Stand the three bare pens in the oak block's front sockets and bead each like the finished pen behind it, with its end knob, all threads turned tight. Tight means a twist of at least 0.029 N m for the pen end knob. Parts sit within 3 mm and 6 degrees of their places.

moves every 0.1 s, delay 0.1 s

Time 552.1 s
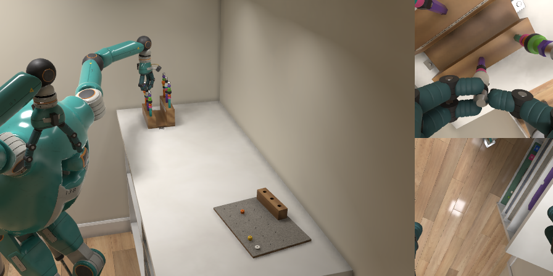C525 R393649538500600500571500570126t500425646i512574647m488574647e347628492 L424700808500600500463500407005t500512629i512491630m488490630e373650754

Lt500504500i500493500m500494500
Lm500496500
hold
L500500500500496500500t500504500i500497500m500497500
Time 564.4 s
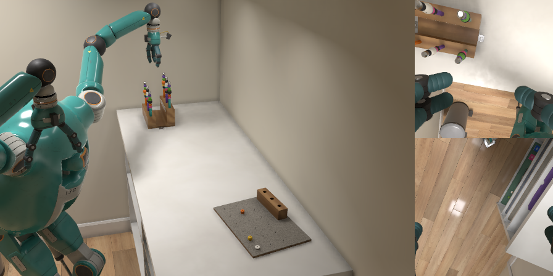C525 R393649538500600500571500570126t500425646i512574647m488574647e347628492 L439657780500600500539500408061t500540638i512462639m488461640e379629746

done
